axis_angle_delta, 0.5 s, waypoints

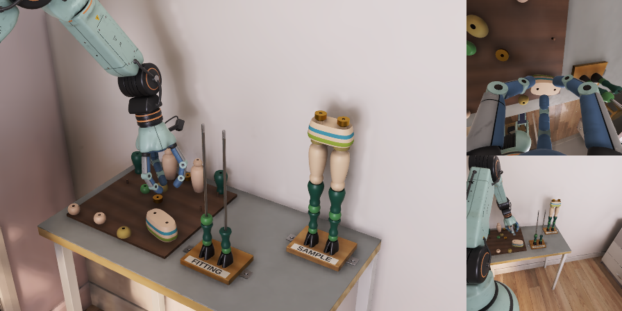R 505 -132 848, -2 -27 -96, -40 -88 25, 33, tips 0 -25 146, 21 12 146, -21 12 146. Camera -302 -1070 1620, 65 58 -50, 66 -75 -1

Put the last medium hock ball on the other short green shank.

position: 3.8 12.0 -4.9; rotation: 0.50 -0.15 -0.86 27.0; gripper: 3.4; thumb: 0.0 0.0 0.0; index: 0.0 0.0 0.0; middle: 0.0 0.0 0.0
